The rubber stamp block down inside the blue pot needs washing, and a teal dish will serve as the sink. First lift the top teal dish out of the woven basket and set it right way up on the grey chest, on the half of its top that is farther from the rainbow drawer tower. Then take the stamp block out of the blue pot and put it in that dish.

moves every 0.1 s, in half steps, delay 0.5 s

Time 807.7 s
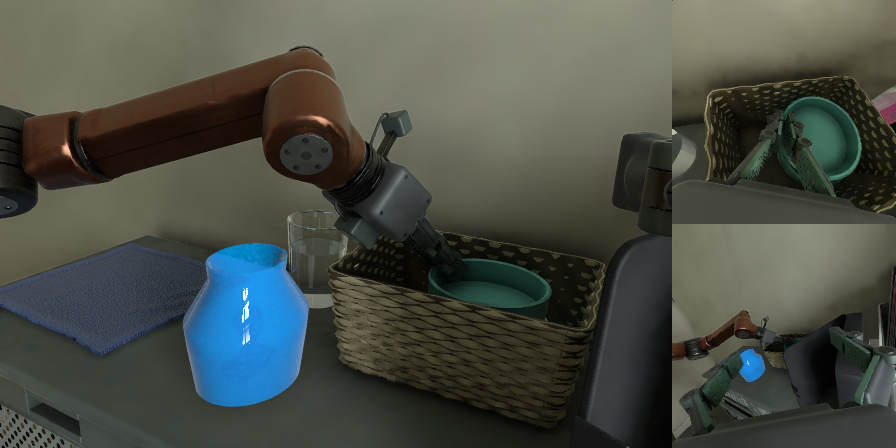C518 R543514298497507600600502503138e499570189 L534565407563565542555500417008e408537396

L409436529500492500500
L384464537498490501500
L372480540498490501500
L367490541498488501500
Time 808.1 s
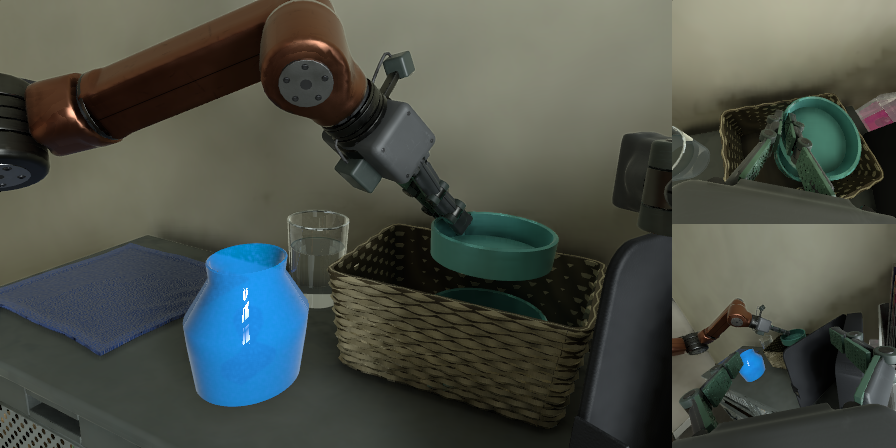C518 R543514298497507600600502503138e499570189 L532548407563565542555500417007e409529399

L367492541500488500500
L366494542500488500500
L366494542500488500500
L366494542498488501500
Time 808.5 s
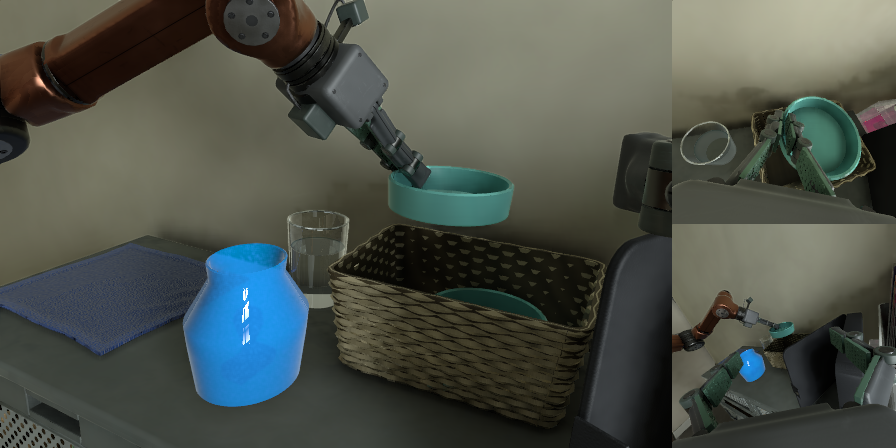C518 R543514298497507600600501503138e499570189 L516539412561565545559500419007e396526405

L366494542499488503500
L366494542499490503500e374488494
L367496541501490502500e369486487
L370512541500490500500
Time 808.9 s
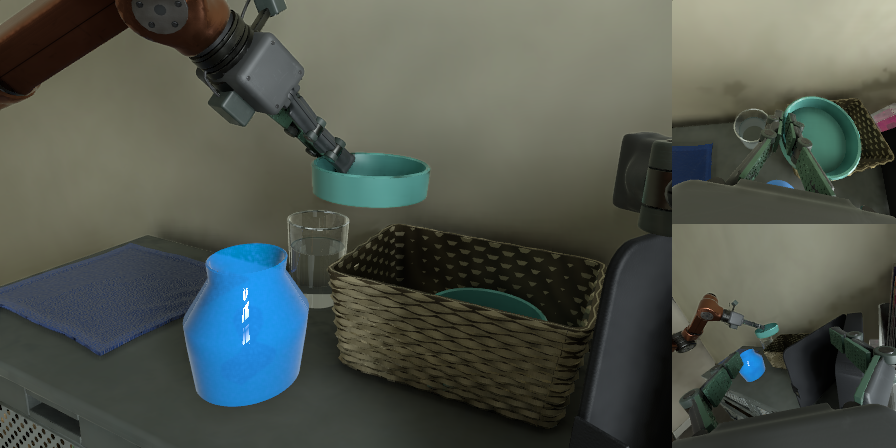C518 R543514298497507600600501503138e499570189 L494537419559565549564500423007e376526409

L381532537500490500500
L411570527500492500500
L445602518500494500500
L475626509
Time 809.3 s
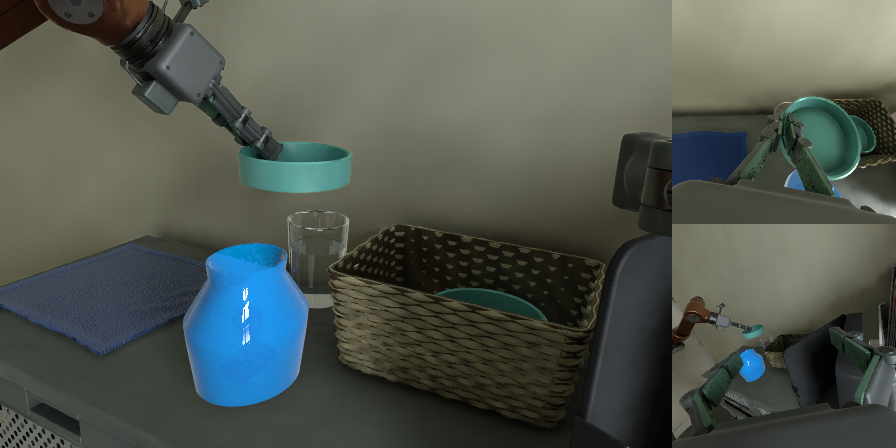C518 R543514298497507600600501503138e499570189 L471536426555565552569500427007e355524409

L490634504
L496634500
L499628498
L499608498
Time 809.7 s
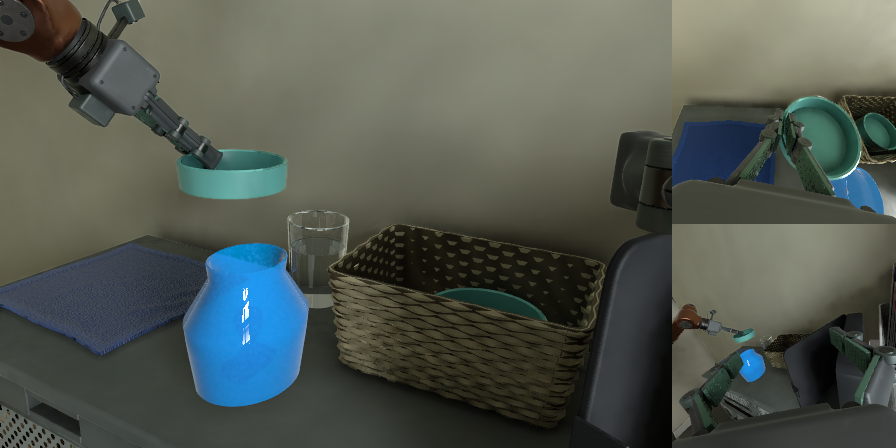C518 R542514298497507600600501503138e499570189 L454548431553565555572500431007e336525403

L499584498
L499550498
hold
hold
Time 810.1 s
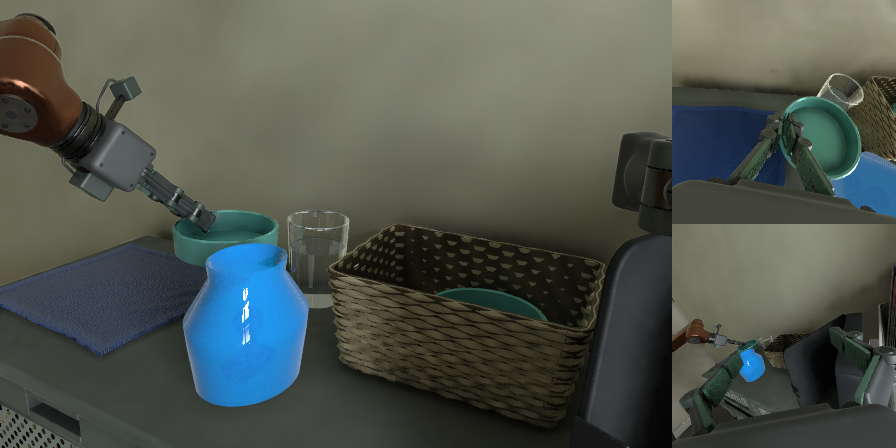C518 R542514298497507600600501503138e499570189 L454568432552565555572500431007e332535398

hold
hold
L512506497
L524512492
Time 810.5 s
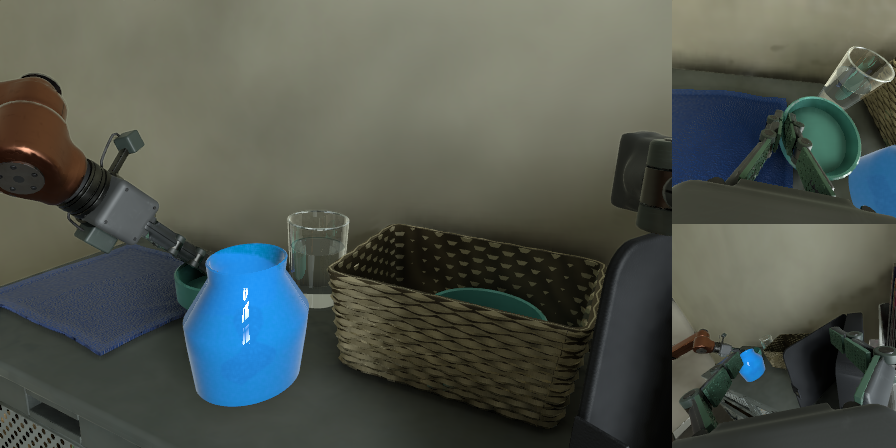C518 R542514298497507600600501503138e499570189 L454579432553565555572500431007e331541394

L533520489
L534524486e533522500
L527528490
L516528492
L505522497
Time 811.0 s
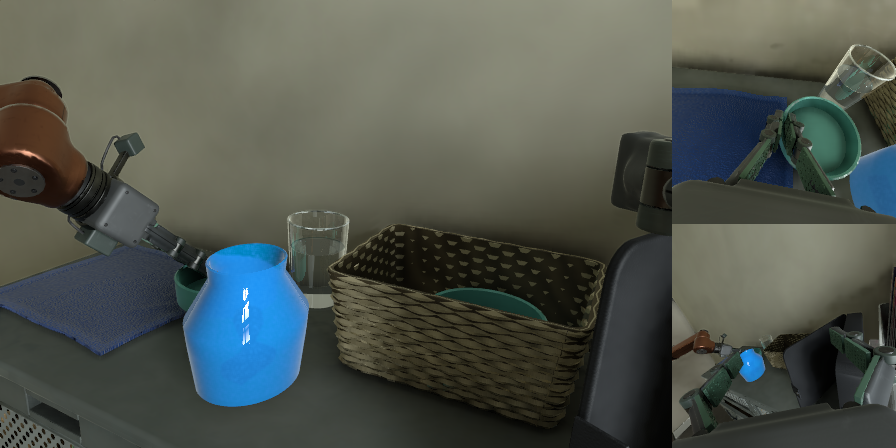C518 R542514298497507600600501503138e499570189 L455580431553565555572500431007e333542394

hold
hold
hold
L498506501500500500528
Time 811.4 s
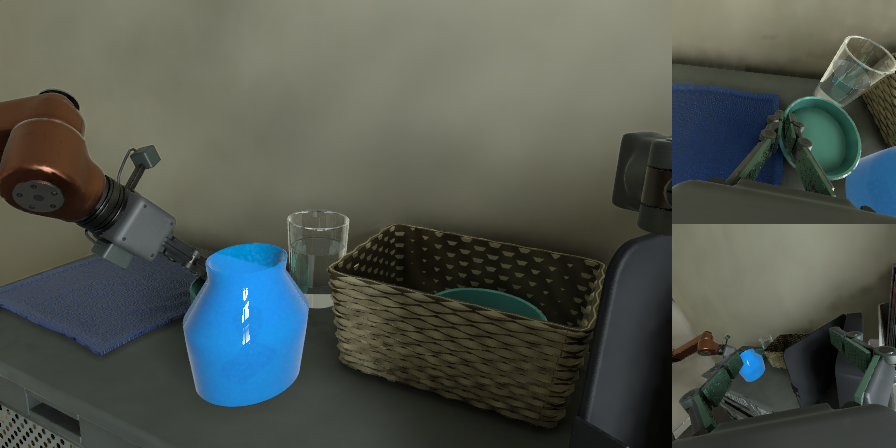C518 R543514298497507600600501503138e499570189 L460583430552565555572500431007e338545394

L498504501
hold
L500496500500500500500
hold
hold
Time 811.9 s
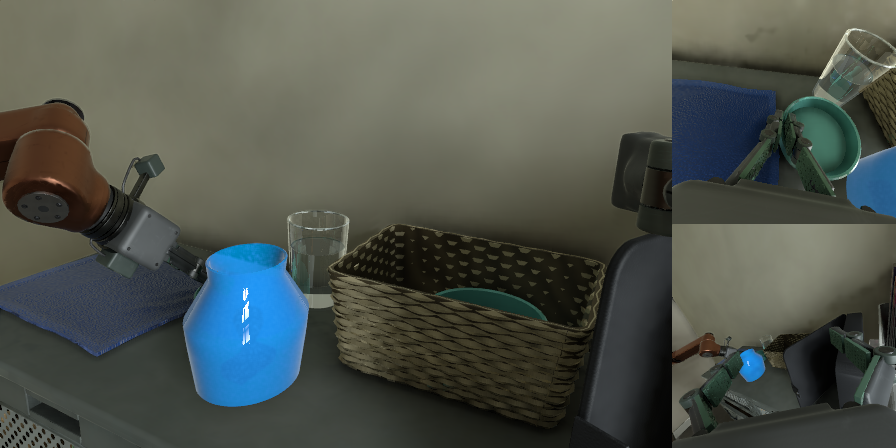C518 R542514298497507600600501503138e499570189 L460585429553565555572500431007e338546394

hold
hold
hold
L496478493
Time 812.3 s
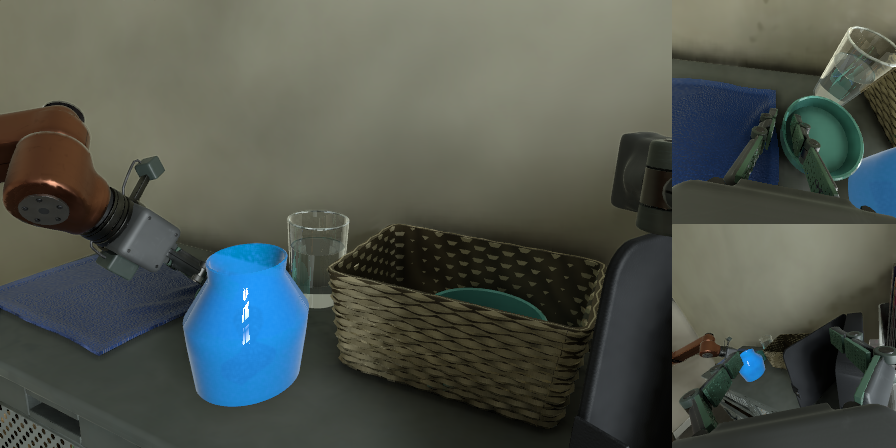C518 R543514298497507600600501503138e499570189 L460585429552565555572500431036e338546394

L492452486499502503500
L490418476500510507500
L490398466498518515500
L497398462497528521500
L507410458497534525500
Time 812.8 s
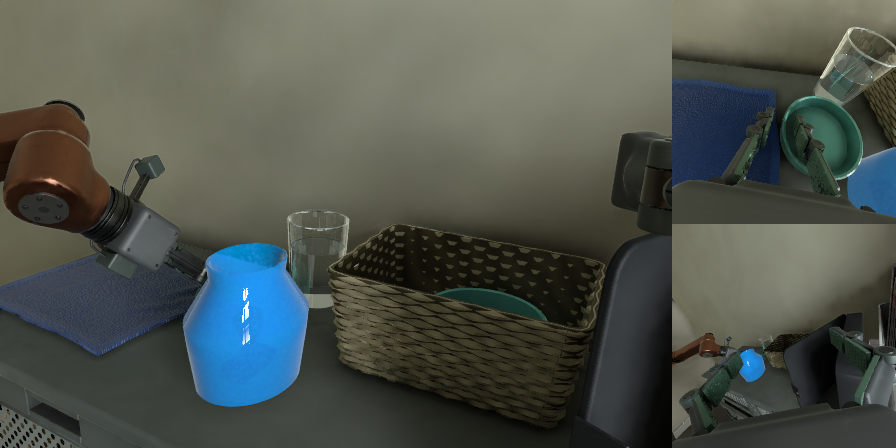C518 R543514298497507600600501503138e499570189 L460585429552565555572500431036e338546394

L513430457495538527500
L517446456495538529500
L518456458495538529500
L519462459495538529500
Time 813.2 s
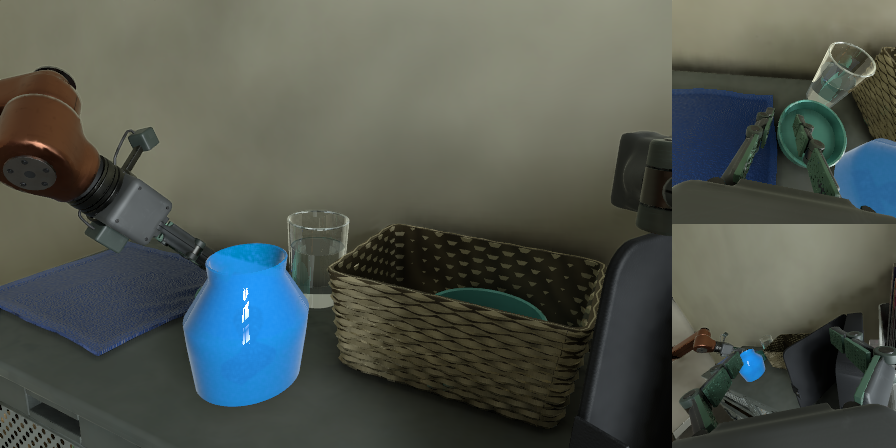C518 R542514298497507600600501503138e499570189 L459570424552569550566504425036e338536399

L521466461494540528500
L521468461495540527500
L521472461495538527500
L521474461496538528500
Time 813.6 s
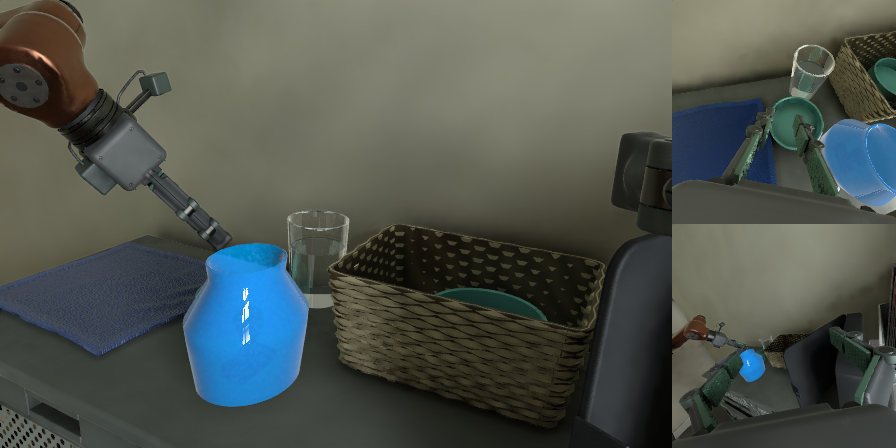C518 R542514298497507600600501503138e499570189 L461560418551577539550511414036e344527405

L521476461495538529500
L522474463495538529500
L521476461496538528500
L521476461496538528500
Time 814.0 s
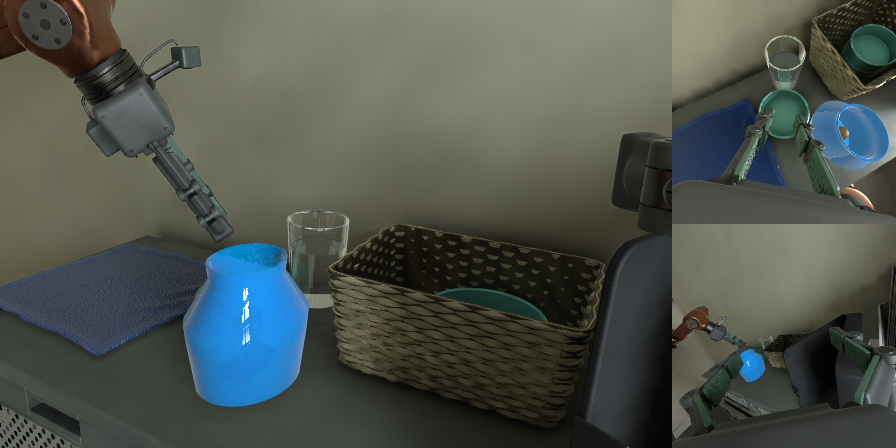C518 R542514298497507600600501503138e499570189 L464554411544587525524515404036e353521409

L521478458496538528500
L523480457496538528500e579458505
L523486455496538528500e578448503
L522492453496538528500e574440501
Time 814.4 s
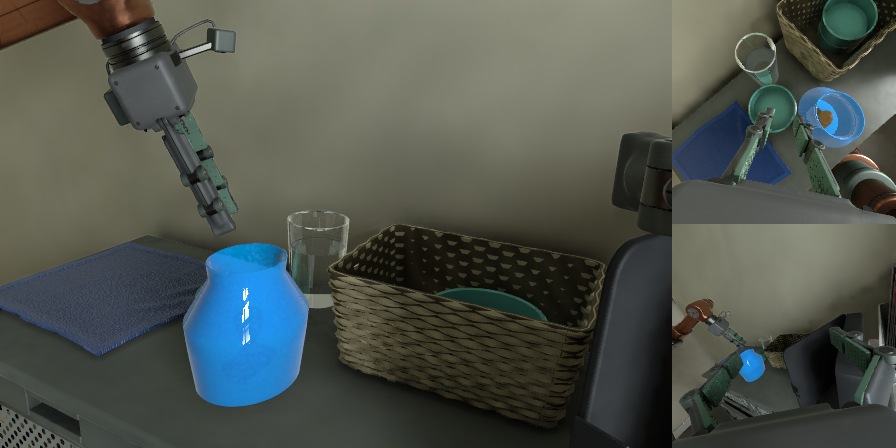C518 R543514298497507600600501503138e499570189 L467551405534593515503515401036e366516412

L524500447495536527500e573446497
L523510446495534527500e573452492
L522518448495530522500e565460490
L518520458496522517500e555474489
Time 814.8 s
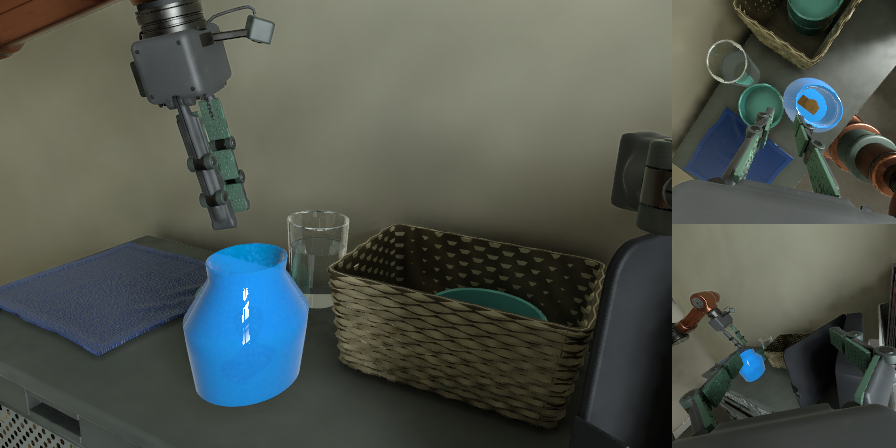C518 R543514298497507600600501503138e499570189 L472547397519598506476510403036e379510413

L512514474498514508500
hold
L500502496
hold
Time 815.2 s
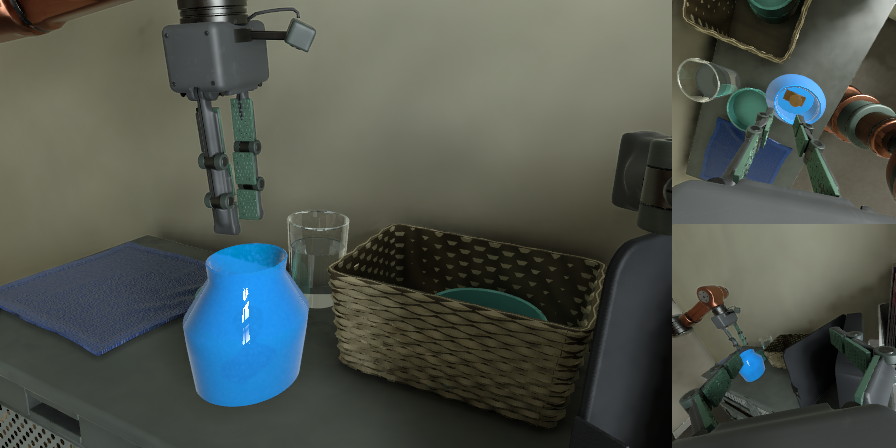C518 R543514298497507600600501503138e499570189 L475548390506600501458504409036e392501412

hold
hold
L499518503
L499536503
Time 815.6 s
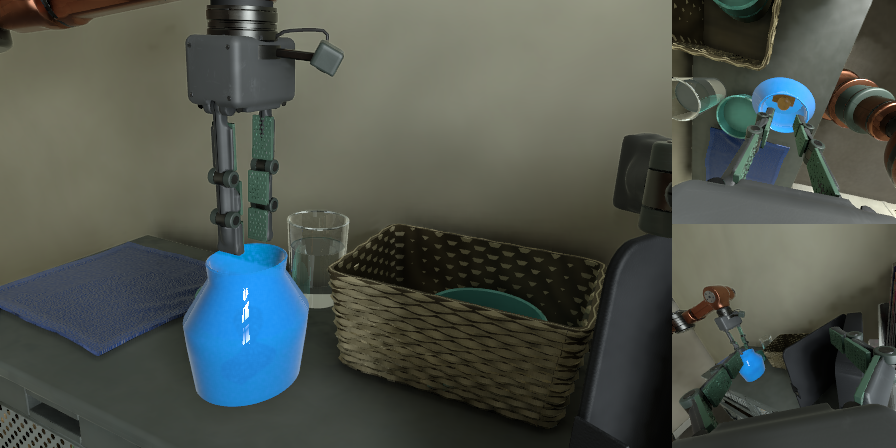C518 R543514298497507600600502503138e499570189 L477550385500600500451500413036e396500411

L499552503
L500556500
L500556500
L499556498
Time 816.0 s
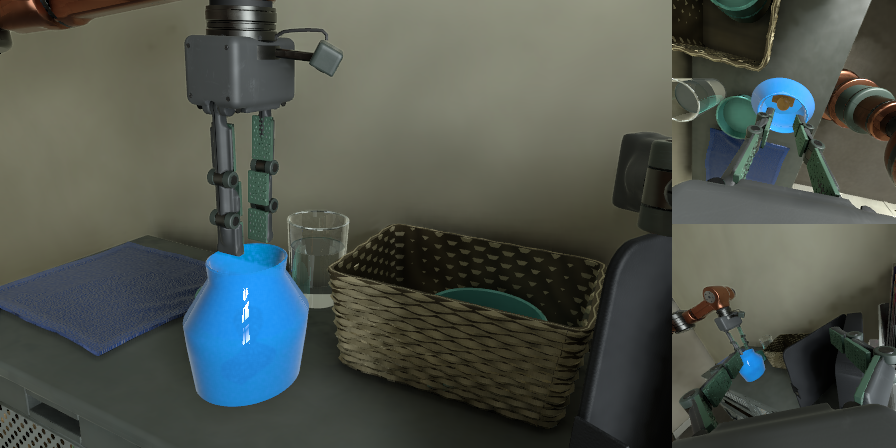C518 R543514298497507600600501503138e499570189 L477551385500600500451500413036e396500411

L498556501
L500556500
L500554500
L500548500
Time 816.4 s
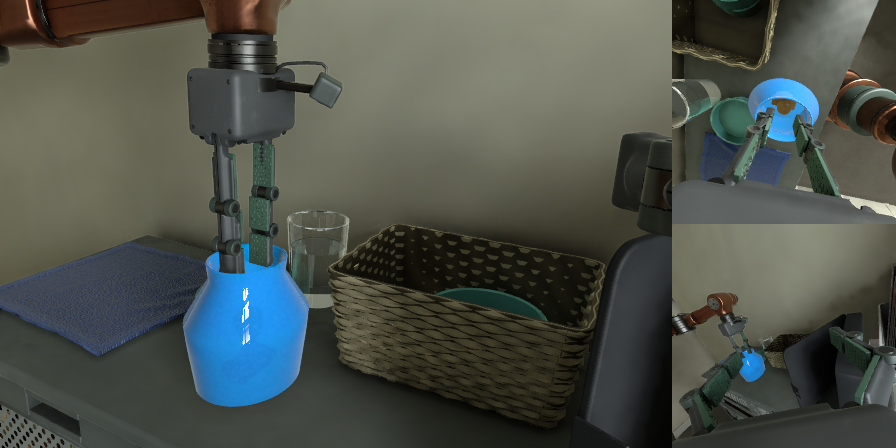C518 R543514298497507600600501503138e499570189 L477559385500600500451500413036e395504411

L500530500
L498516501
hold
hold
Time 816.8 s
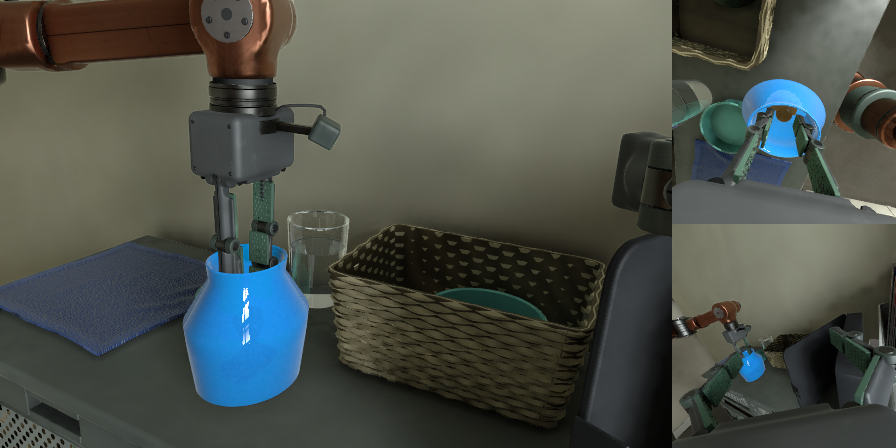C518 R543514298497507600600501503138e499570189 L477569386500600500451500413036e394509411

hold
L500498500500500500464
hold
hold
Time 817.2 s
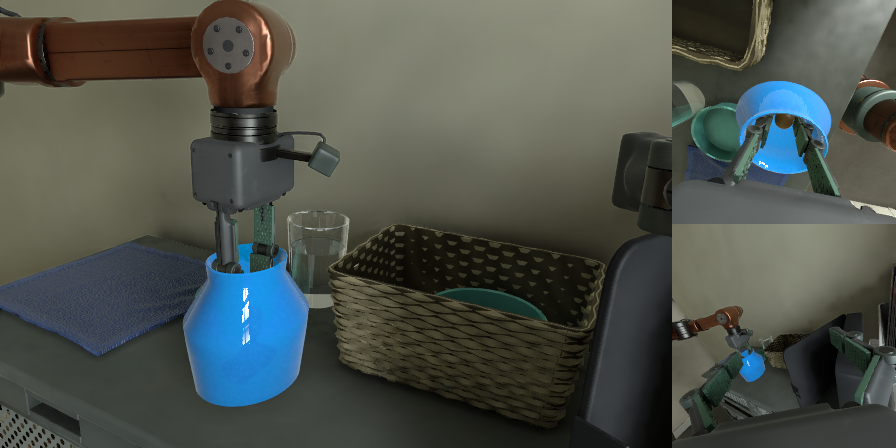C518 R543514298497507600600501503138e499570189 L477573386500600500451500413036e394511410

hold
hold
hold
L499496498
L499480498
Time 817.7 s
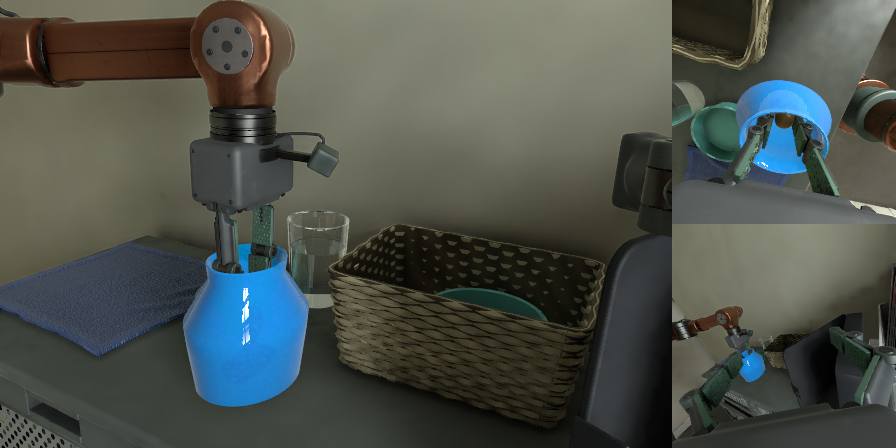C518 R543514298497507600600501503138e499570189 L477573386500600500451500413031e394511410

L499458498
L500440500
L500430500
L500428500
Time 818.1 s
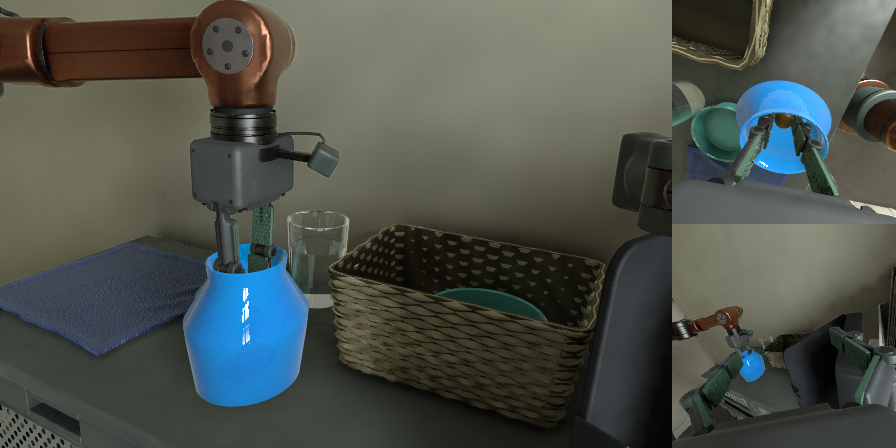C518 R543514298497507600600501503138e499570189 L477573386500600500451500413029e394511410

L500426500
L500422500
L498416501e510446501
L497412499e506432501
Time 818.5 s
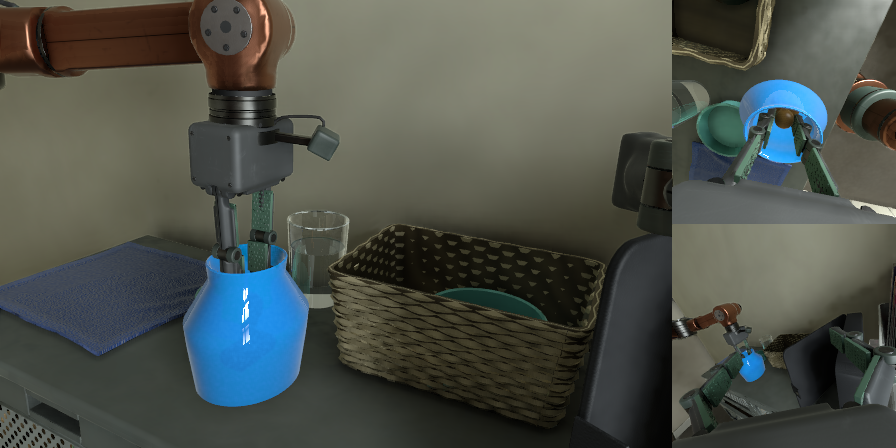C518 R543514298497507600600501503138e499570189 L477566385501600500451500413031e394507411

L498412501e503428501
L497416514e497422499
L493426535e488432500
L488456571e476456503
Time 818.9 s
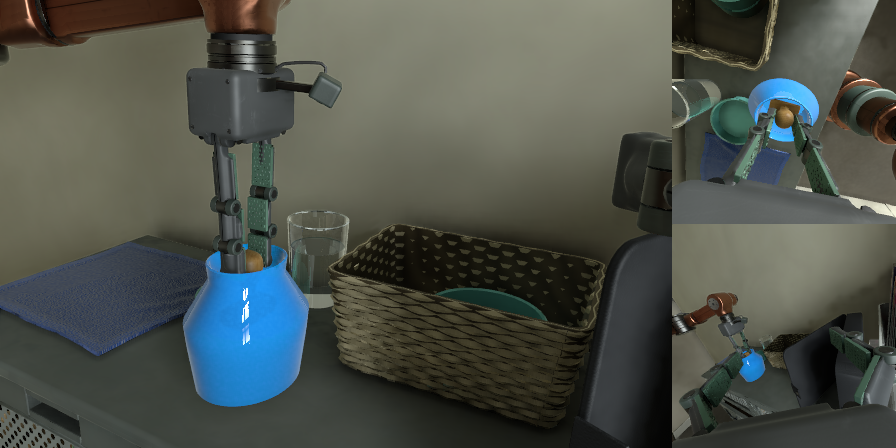C518 R543514298497507600600501503138e499570189 L477553385501600500451500413031e395500411

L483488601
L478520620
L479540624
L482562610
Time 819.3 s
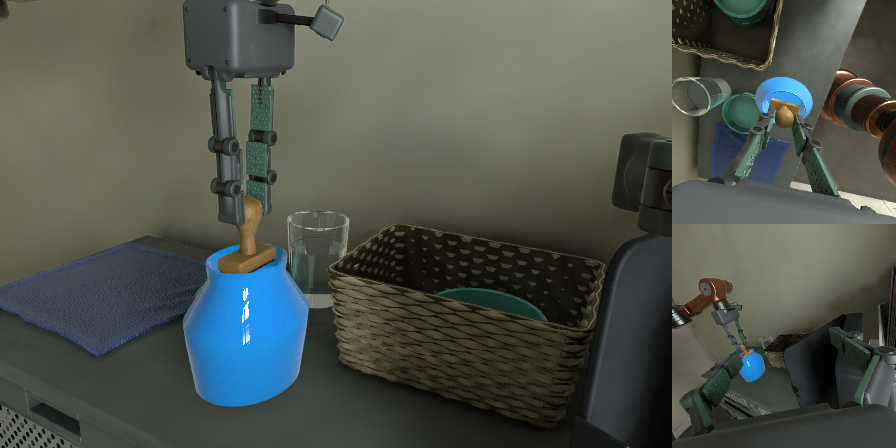C518 R543514298497507600600502503138e499570189 L477538387500600500450500413030e395487411

L486582591
L490602563
L493612538
L496602517
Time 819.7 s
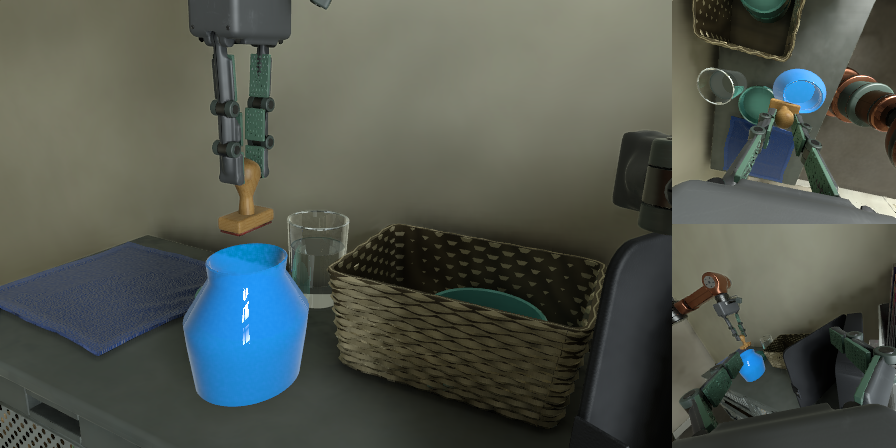C518 R542514298497507600600501503138e498570189 L474537403500600499451499413029e389487413

L499578506
L500546500
hold
hold
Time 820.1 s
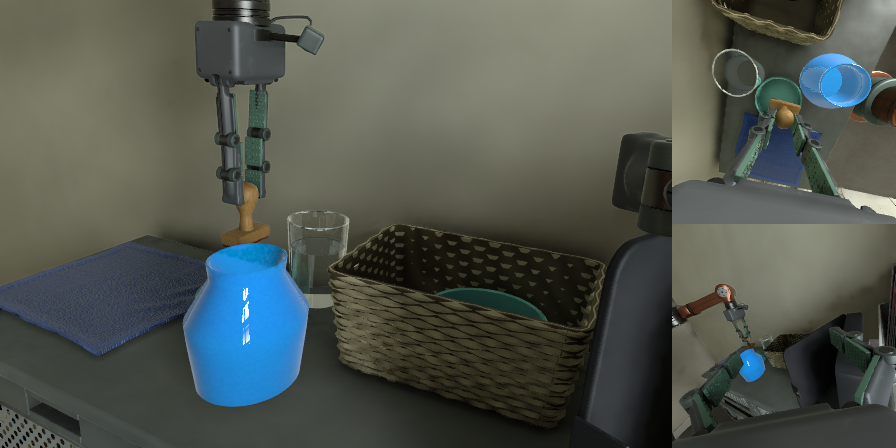C518 R543514298497507600600501503138e498570189 L472551417500600499451500413029e386494413

hold
hold
L500510500
L500522500
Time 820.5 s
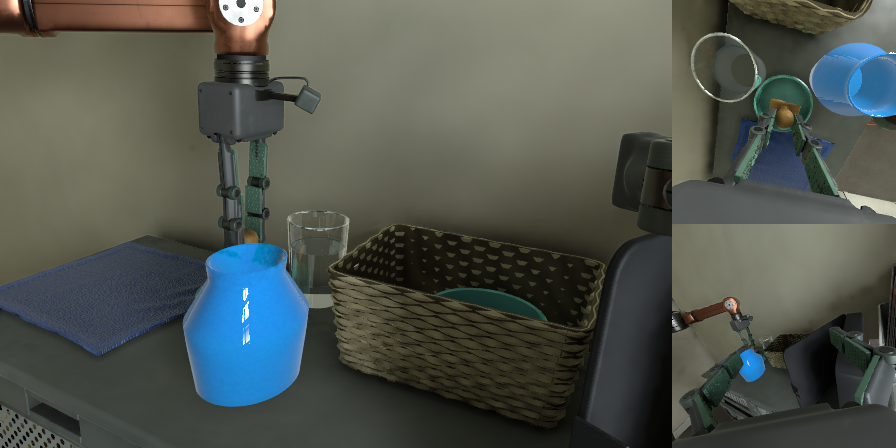C518 R543514298497507600600501503138e498570189 L472564419500600500451500413029e385499413

L500532500
L500536500
L500534500
L500530500
L500520500
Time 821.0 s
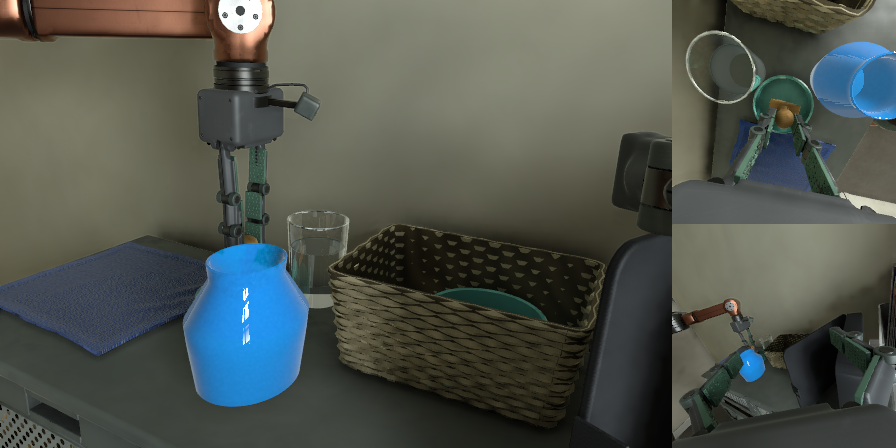C518 R543514298497507600600501503138e498570189 L472565419500600500451500413029e385499413

hold
hold
hold
L497502499500500500525
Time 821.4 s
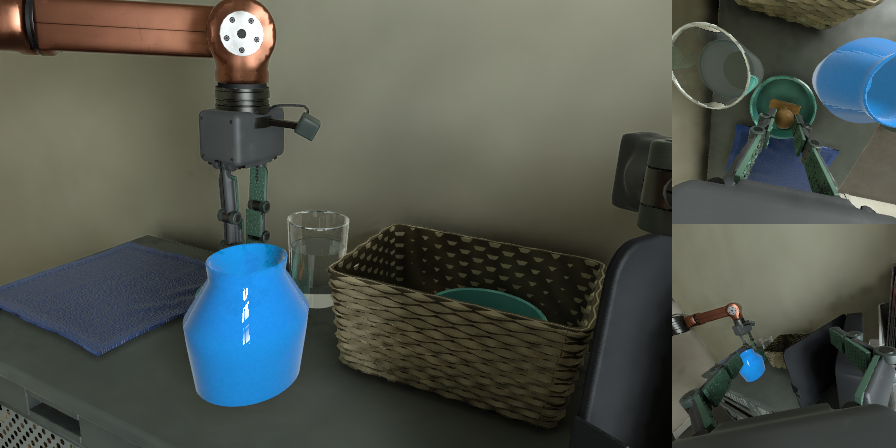C518 R543514298497507600600501503138e498570189 L472571419500600500451500413029e385502413

hold
hold
hold
hold
hold
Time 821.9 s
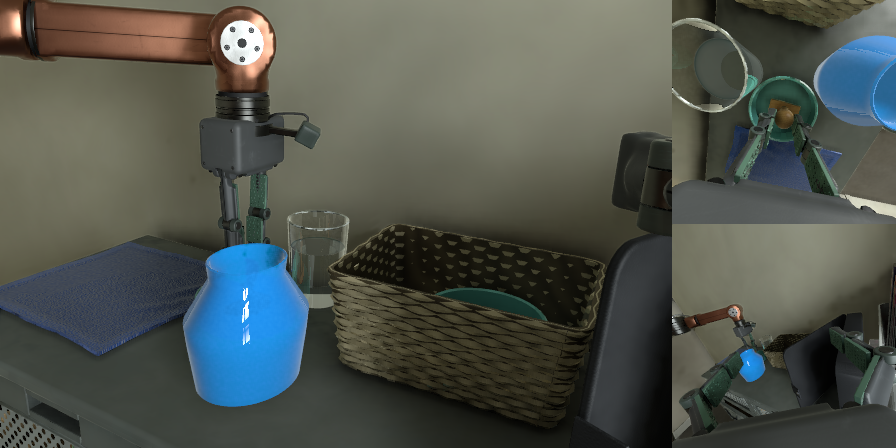C518 R543514298497507600600501503138e498570189 L472572419500600500451500413030e385503413

L500486500
L500462500
L495432496504500495500
L487406487511500488500
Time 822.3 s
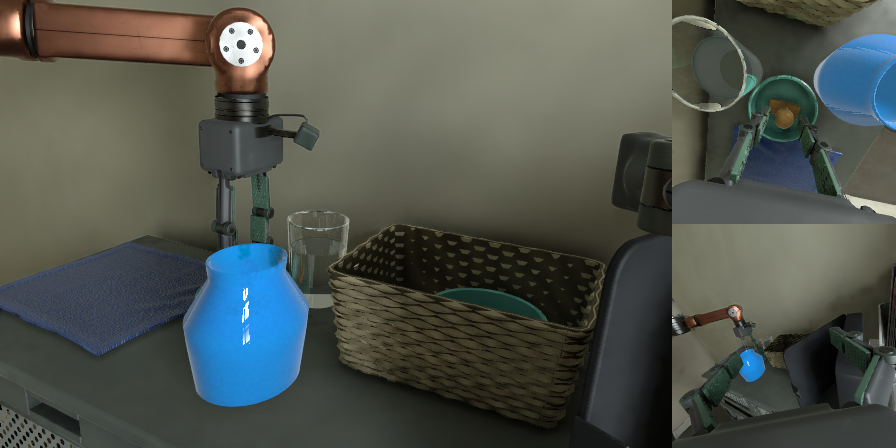C518 R543514298497507600600501503138e498570189 L472573419500600500451500413055e385503413

L476398477521500480500
L466406469528500473500
L462420465530500469500
L462430462531500466500
